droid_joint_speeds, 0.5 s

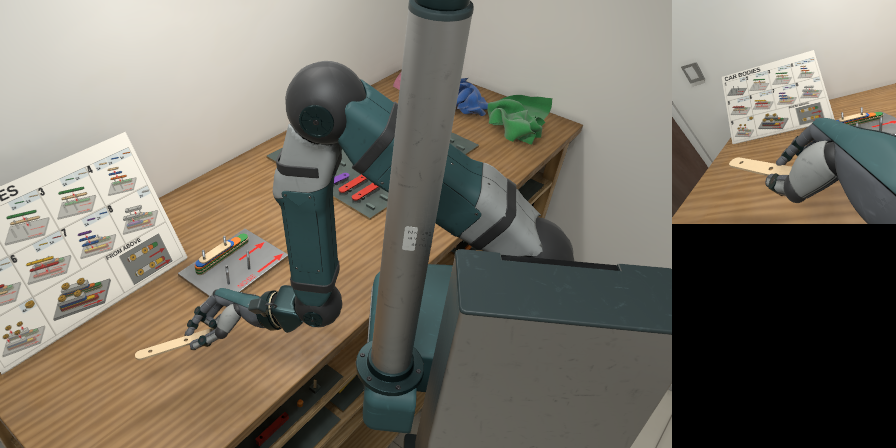R joints -83 50 135 -68 68, 86 499 111, -48 68 -56, 82 57 -1, 6, tips 18 31 124, 16 61 125, 6 45 63. Torso joints 720. Base. Camera -554 213 924, 77 6 -64, 10 -99 3

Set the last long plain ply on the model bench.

[-0.23, 0.13, -0.06, -0.09, 0.01, 1.00, -0.002, 0.000, 0.001, 0.000, 0.000, 0.000, 0.000, 0.000, 0.000, 0.000, 0.000, 0.000, 0.000]
